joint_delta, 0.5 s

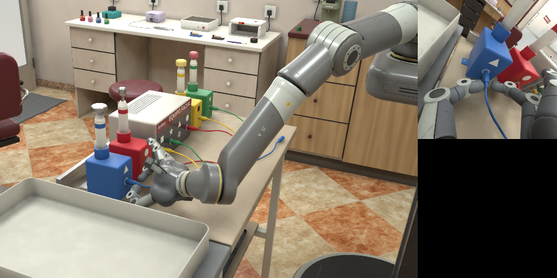R joints -65 89 -10 51 123 -70 31, 643 519 44, 90 -23 -37, -1 -86 51, 12, tips 0 -19 157, 30 114 165, 0 16 159, -30 115 164. Torso joints 866. Camera 75 1376 651, 36 -83 -42, -91 -42 5

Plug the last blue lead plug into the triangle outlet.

R513389546607666418541508t500496500i500509494m500503500r500507495
